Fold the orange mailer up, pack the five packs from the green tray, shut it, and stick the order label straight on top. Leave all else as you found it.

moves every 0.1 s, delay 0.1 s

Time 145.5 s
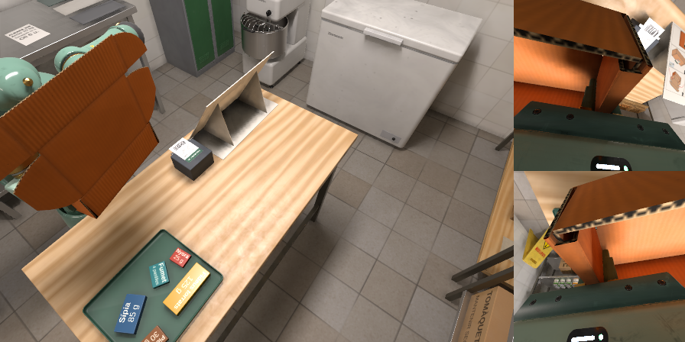C555 R394652331533593482538504592013e313625315 L418652389537592490537495593013e400620465

B505483508
B504488506
B502493504
hold
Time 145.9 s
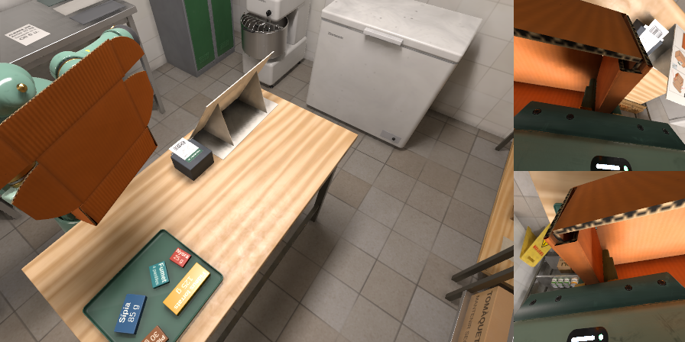C555 R395652327533593483537504593013e314625309 L417652386537592491535495593013e398620461

hold
hold
hold
hold
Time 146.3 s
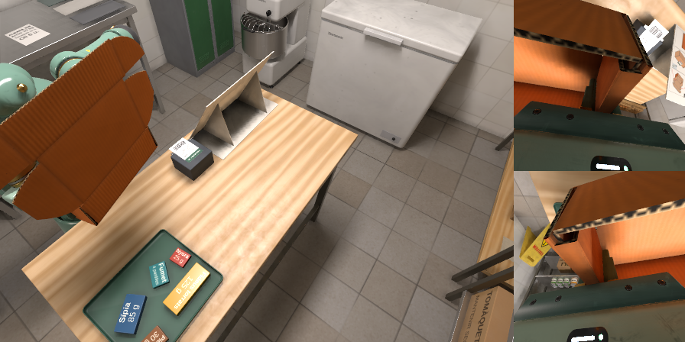C555 R395652328533593483536504593013e314625309 L417652386537592491535495593013e398620461

R499499501500500500500 L499499501500500500500 B500499501
B499496504
R499499500 B497491509
B495487513
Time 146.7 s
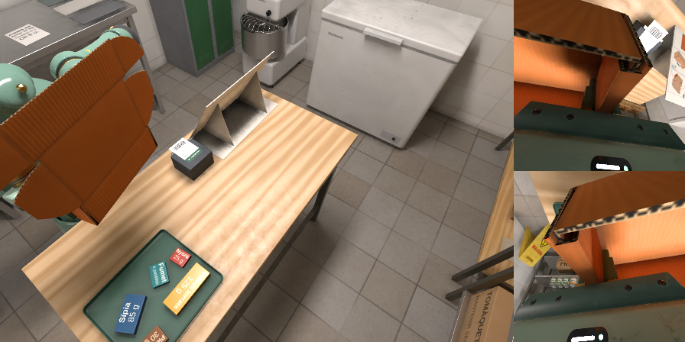C555 R395652328533593483535504594013e314625308 L417652387537592492534495594013e396620461

B494482517
L499499500 B493477522
B491473526
B490469530
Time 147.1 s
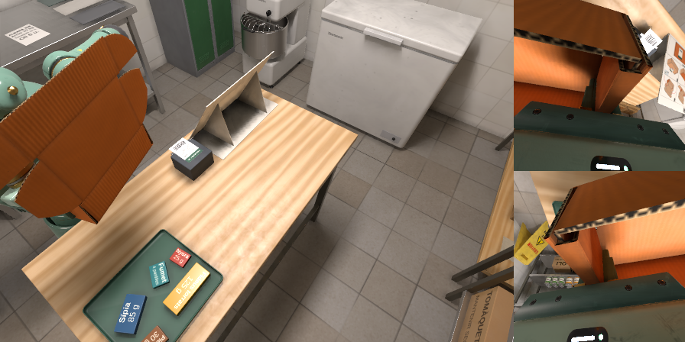C555 R394652328534593485529504596013e314625303 L412652388538592494528495596013e387620462

B489465534
B488462538
B487458541
B486455544
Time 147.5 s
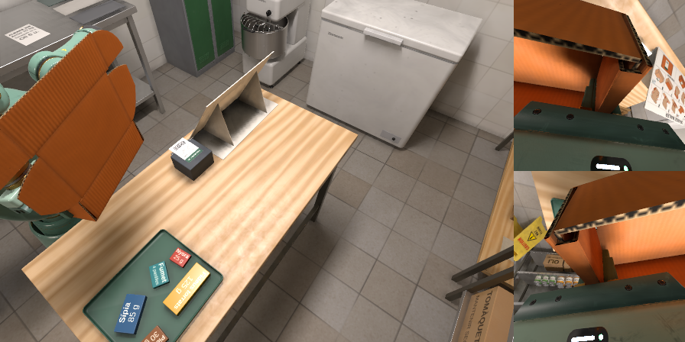C555 R393652329536593489518504598013e316625295 L403652390538592498517495598013e370620461

B485452546
B485450548
B485448551
B484446552
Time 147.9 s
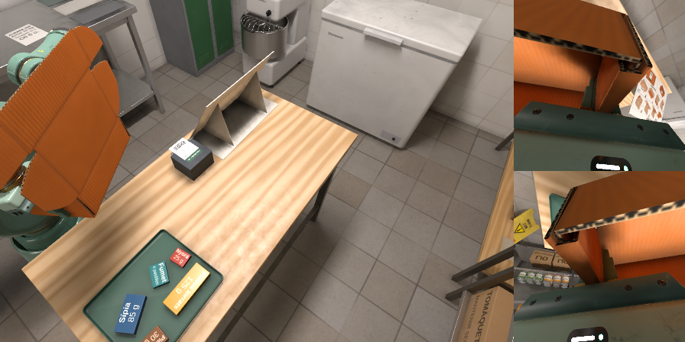C555 R390652329537593495504504600013e320625285 L392652392538592504503495600013e349620456

B483444554
B483443555
B483443555
B483443555
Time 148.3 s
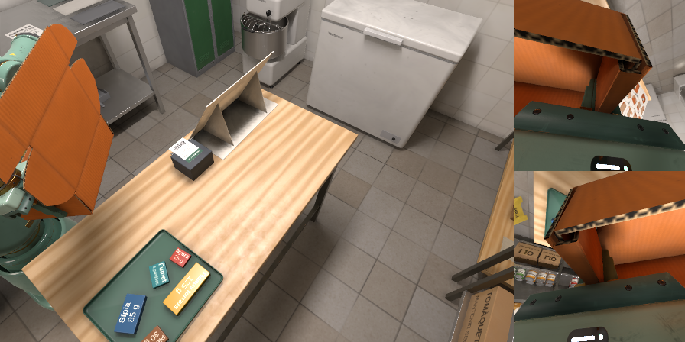C555 R388652329537593501487504599013e325625274 L379652391537592510486495599013e326620448

B483443555
B484444554
B484445553
B484447552
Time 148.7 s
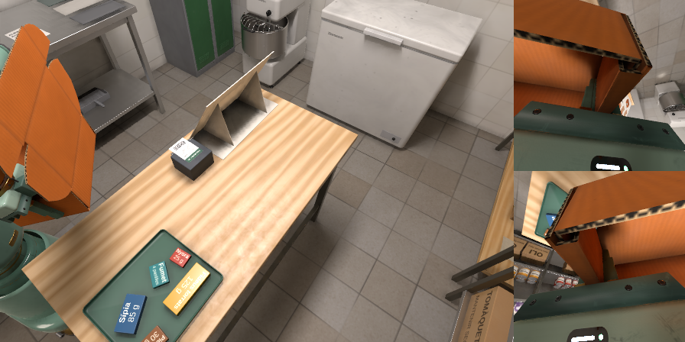C555 R385652329537593507471504596013e333625264 L367652389535592516470495595013e305620436

B484448550
B485450548
B486453546
B487456542
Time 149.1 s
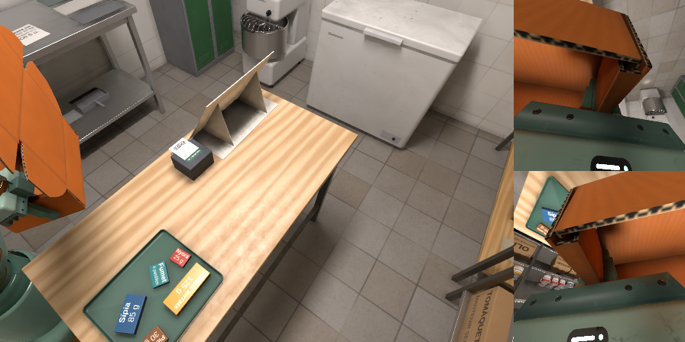C555 R383652328535593512457504590013e341625257 L356652384532592521456495590013e288620422

B487459540
B488463536
B489467532
B491470529
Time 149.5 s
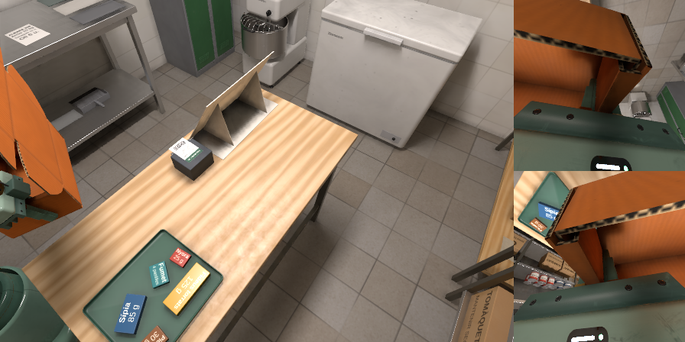C555 R381652328534593516447504585013e348625252 L348652381530592524447495584013e276620410

B492474525
B493479520
B494484516
B496488512
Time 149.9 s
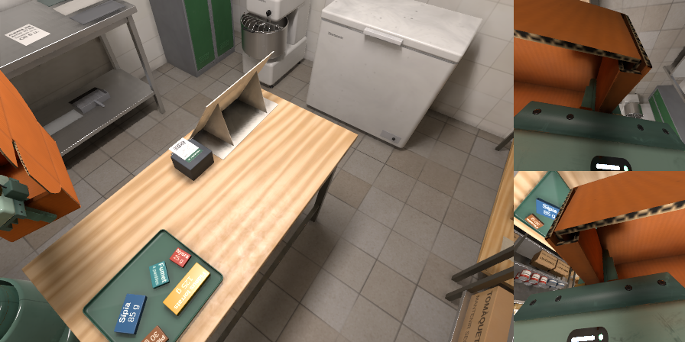C555 R381652327532593518442504581013e352625249 L344652378528592526441495581013e270620403

B498493507
B499496504
B500490510
B502478525
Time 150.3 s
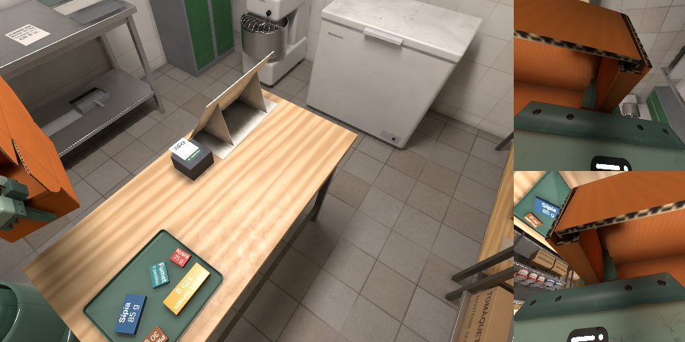C555 R381652328532593519440504580013e354625249 L343652378527592527439495579013e269620400

B503465540
B504454551
B505448558
B505448558
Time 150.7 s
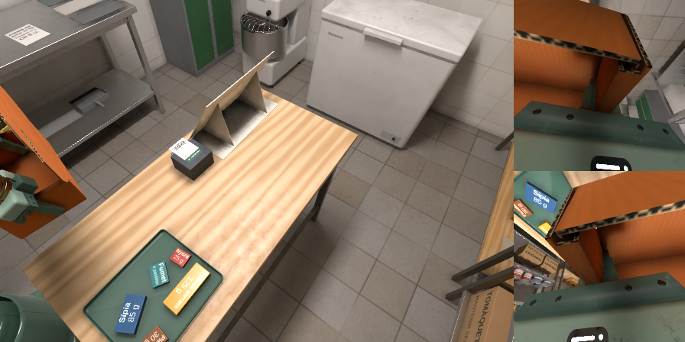C555 R385652333529593524429504570013e369625251 L340652376523592531428495570013e263620389

B504453553
B503463542
B502475528
hold
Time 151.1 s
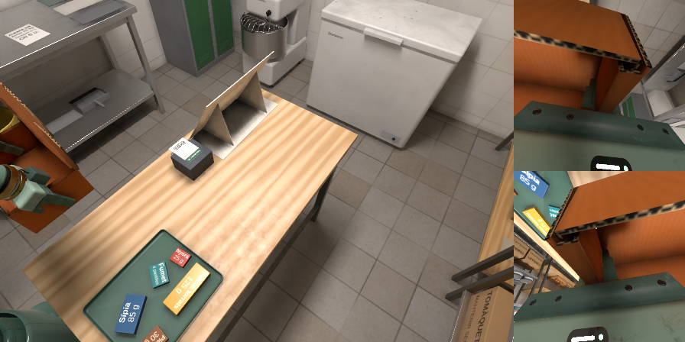C555 R387652338525593527421504561013e382625255 L337652376519592533420495560013e259620378

hold
hold
hold
hold
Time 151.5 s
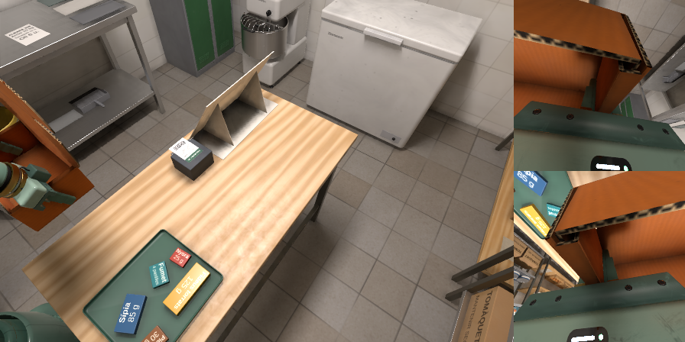C555 R387652338526593527420504560013e383625255 L337652376519592533420495560013e259620378

hold
hold
R506513502 L506513502
R514528505 L514528505
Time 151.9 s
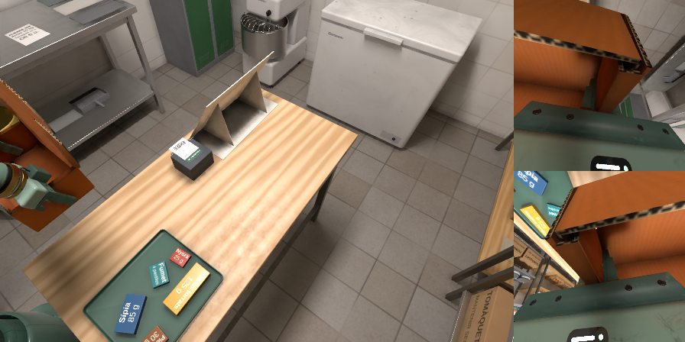C555 R389656339526593527420504560013e384626255 L339656376519592533420495560013e260621378

R520540508 L521539509
R522544509 L523544510
R521547508 L521547509
R519548507 L520548508
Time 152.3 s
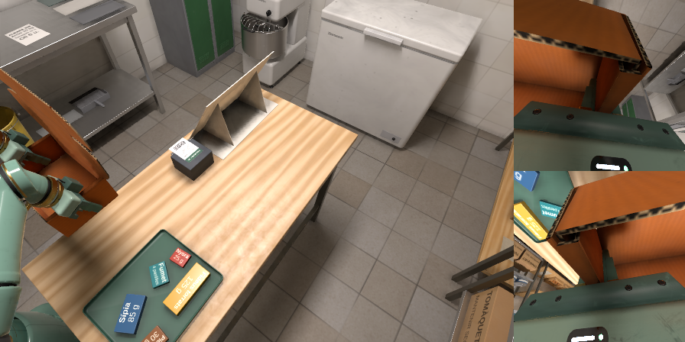C555 R397673342525593527420504560013e391637257 L347673380519593533420495560013e268631384

R517549506 L518549507
R515551505 L515551506
R512552505 L512552505
R509551504 L510551505e512532508
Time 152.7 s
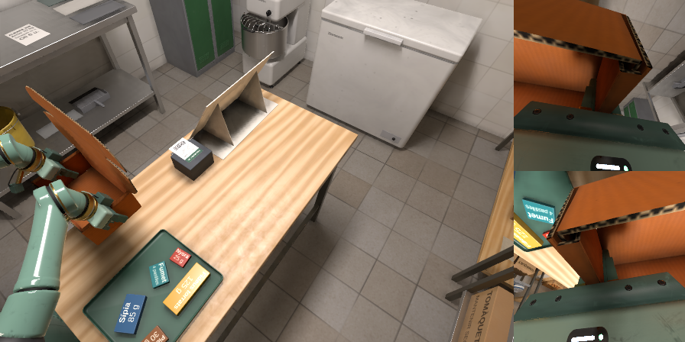C555 R405699345525593527420504560013e396650258 L355699383519593533420495560013e275643388

R506549502 L507549503
R504545501 L504544502
R501538500 L502537501
R500528500 L501528500
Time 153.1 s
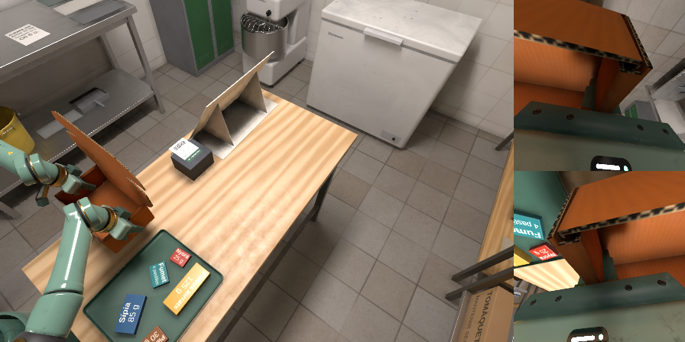C555 R407716346525593527421504561013e399660259 L357716384519592533421495561013e278656390

R499514499500500499500 L499515500
R498504499
hold
hold
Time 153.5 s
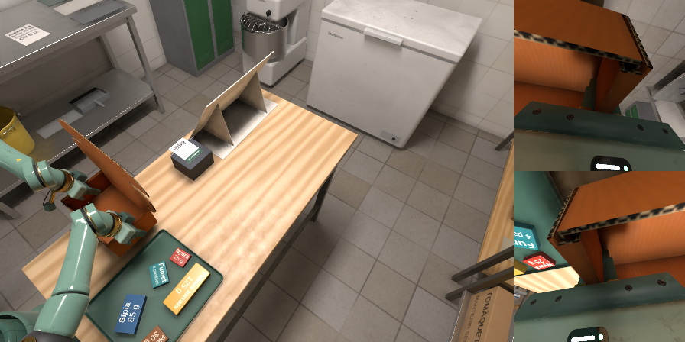C555 R407720346526593527421504561013e399662259 L357720384520592533421495561013e279658391

R505506505500499500500 L503506503500498500500
R509513510500498500500 L506513506500497500500
R508516508 L506516506501497500500
R503514504 L503515503501498500500
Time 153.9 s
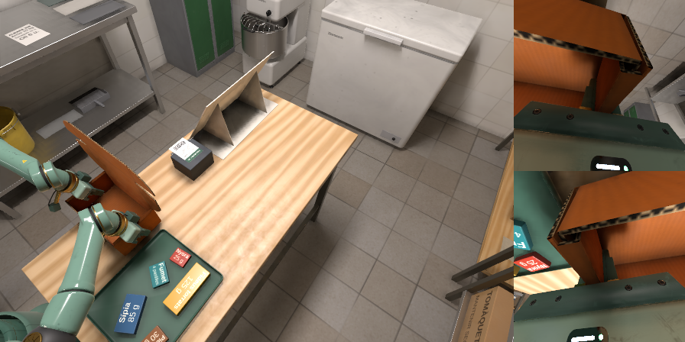C555 R410725349525593527419504559013e399666261 L359725386519593533419495559013e281661390

R500509500500500499500 L500510500
R499505499 L499505500501498500500
L500502500
hold
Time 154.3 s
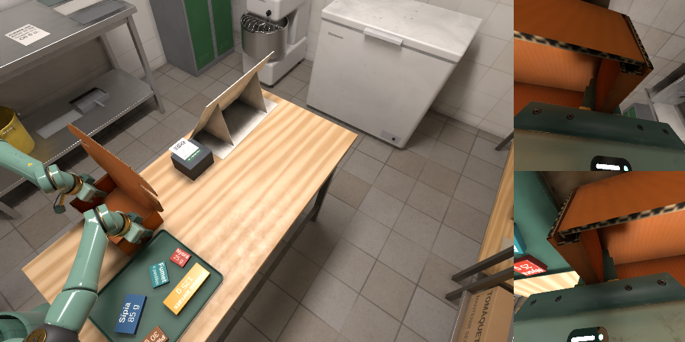C555 R410727349524593526419505559013e399667262 L359727386518593533419495559013e281663390

R500504500
hold
L500501500
hold
R500503499502500499518 L500501499501500500518
R502500497502501499500 L501500496
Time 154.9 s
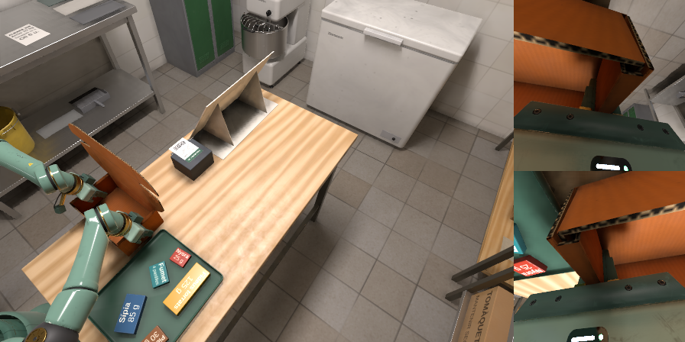C555 R410727349524593526419505559013e399667262 L359728386518593533419495559013e281663390

R504494494502503498500 L501495492501499499500
R501481491 L498481488
R495467489 L493465487
R491457487500499501500 L487453486498500499500
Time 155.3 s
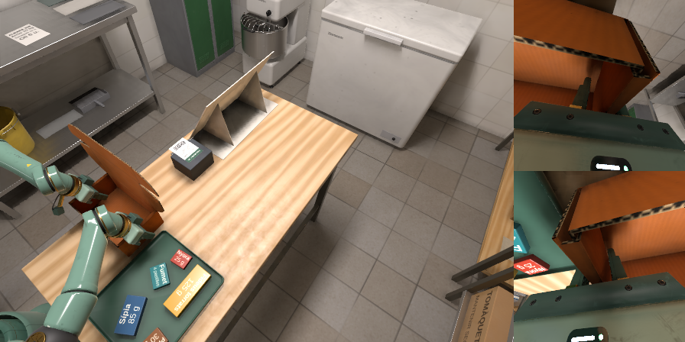C555 R410722347526593527421505561031e399663258 L359722382519593533419496558031e281658390

R492456484499499504540 L485450488496502499519
R504463478498499506540 L482456502498507497500
R517475472496499507540 L478464517501512495500
R528489469494499506527 L476471530503514494500
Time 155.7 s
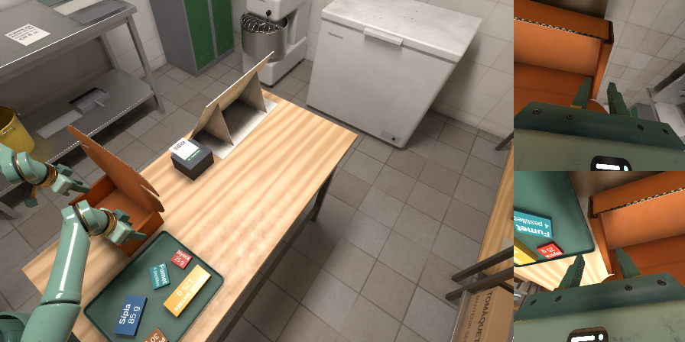C555 R411704337519595525420500560081e399657250 L351701382527592529425501566031e268649394

R535499467493500506500 L474475537505516493500
R539504466493500506500 L474477539507516492500
R539504466493500505500 L474476539507516492500
R538504467492500505500 L476477537506516493500
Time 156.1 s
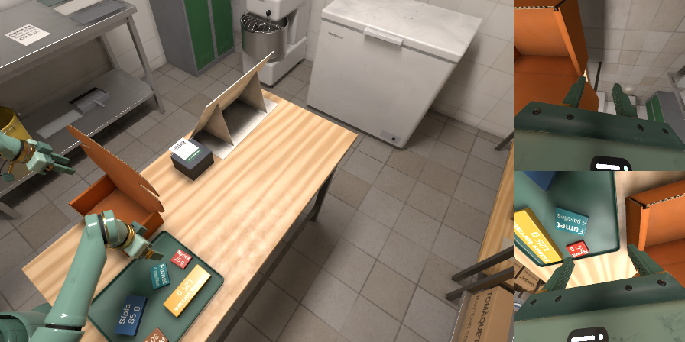C555 R425705324511598517419499559098e400659245 L341692397542586528440503580050e246655401

R538504467492500505500 L477480534506514494500
R537504468493500504500 L481484528505511495500
R536504469493500504500 L486487520504509496500
R531503473494500504500 L492492511502505497500
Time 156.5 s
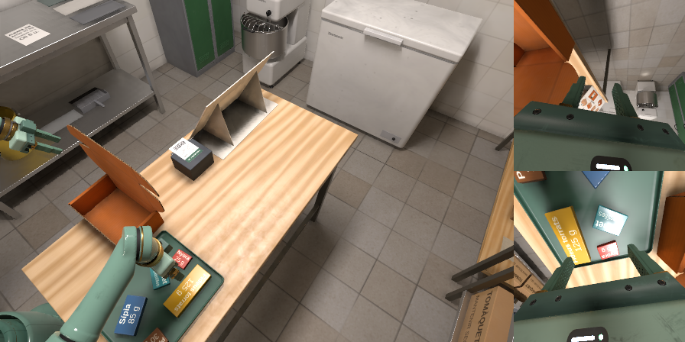C555 R442706310504600506419499559098e401661247 L332684410555580525458501591050e232660402

R524502479495500503500
R514501487
hold
R500499500
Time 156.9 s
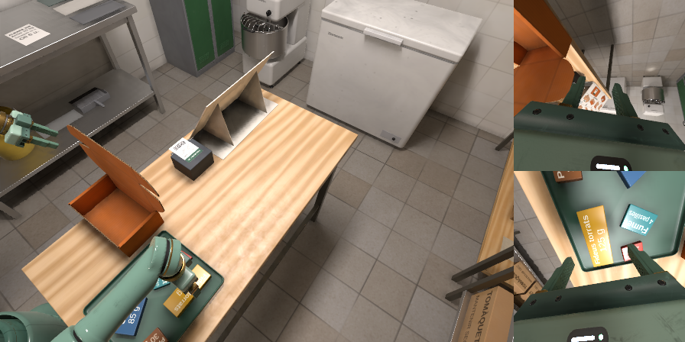C555 R450707303499600500419499559098e400662251 L331683412557579524460501592050e230661402

hold
hold
hold
L499499499
R499498500 L499499498
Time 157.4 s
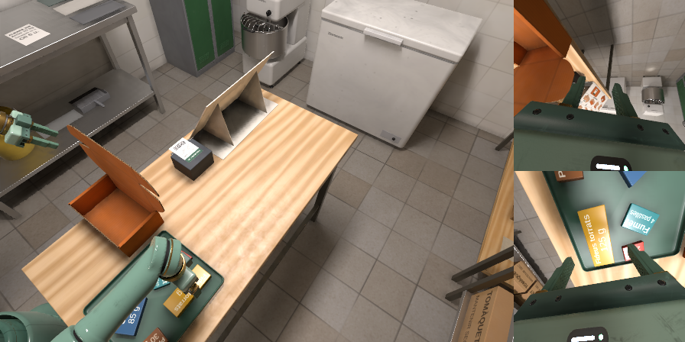C555 R450707303500600500419500559098e400662251 L331683412557579524460501592050e231661402

hold
hold
L499500500
hold
R501508500500500500476
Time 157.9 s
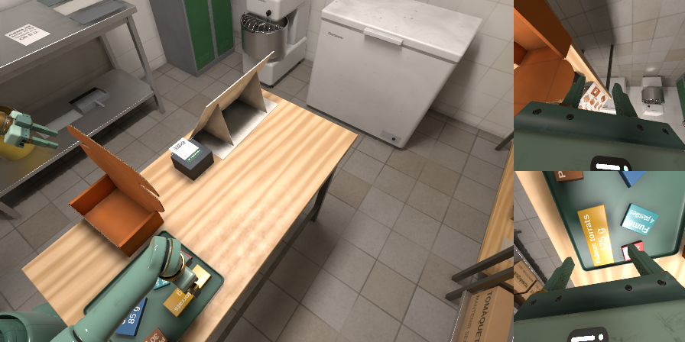C555 R450707303500600500419500559098e400661251 L331683412557579524460501592050e230661402

R502523501500501500500
R503533502e502512501
R503536502
R502532501
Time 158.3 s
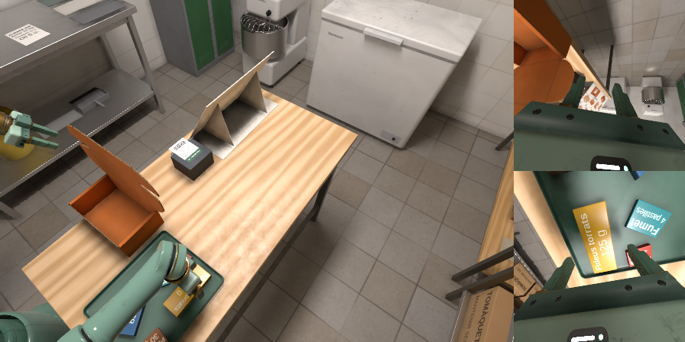C555 R452720304500600500420500560098e401667252 L331683412557579524460500592050e230661403

R500525500
R500517499
R500510499
R500505500
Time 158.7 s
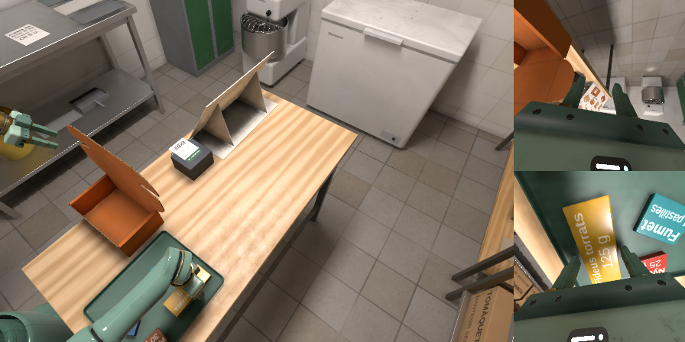C555 R452728304500600500420500560074e401671252 L331683412557579524460501592050e230661403

R499501500
R499499500500501500500
hold
R500499499500500500460
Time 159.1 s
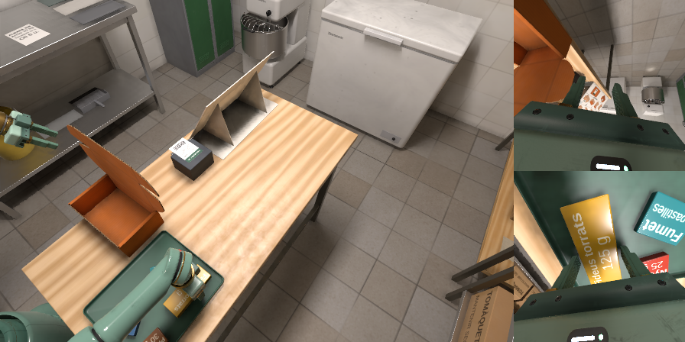C555 R452729304500600500420500560074e401671252 L331683412557579524460501592050e230661403

R500499499500500500460
R499500499500500500460
R499500500500500500490
R499500500500500500490
R500500500500500500490
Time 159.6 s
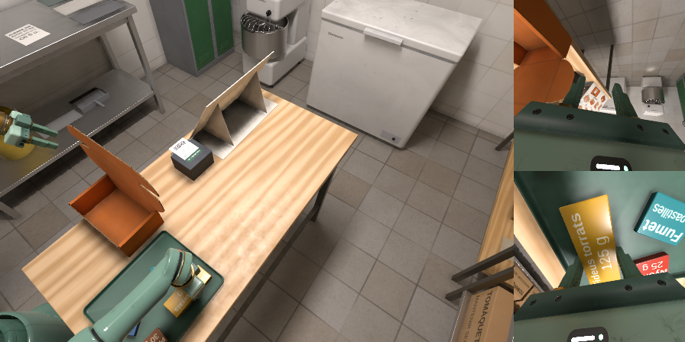C555 R452729304500600500420500560057e401671252 L331683412557579524460501592050e230661403

hold
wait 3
R499482500
R497465502500499500500
R493458506500497499500
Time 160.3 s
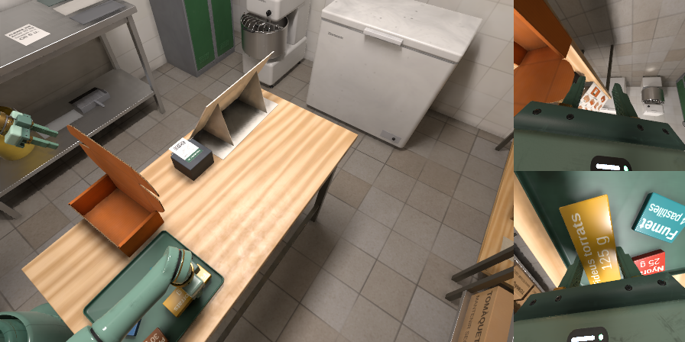C555 R452722304500600500420500560057e401668252 L331683412557579524460500592050e230661403

R490464509500493500500
R491476508500488500500
R493487506500484500500
R495492505500482500500
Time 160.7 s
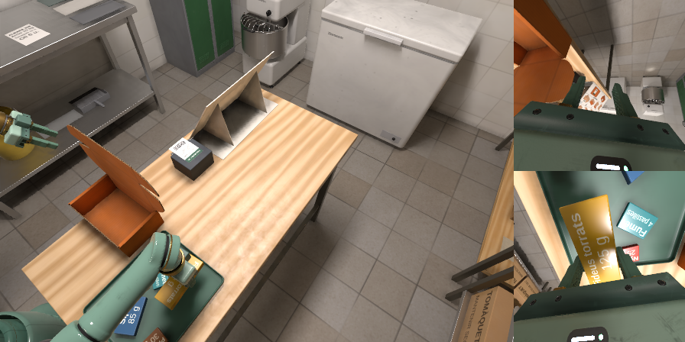C555 R448711308500600500411500546057e401663253 L331683412557579524460501592050e230661403

R494493505500481500500
R494493505500481500500
R493493505500481500500e500497503
R493494506500481500500e499496503
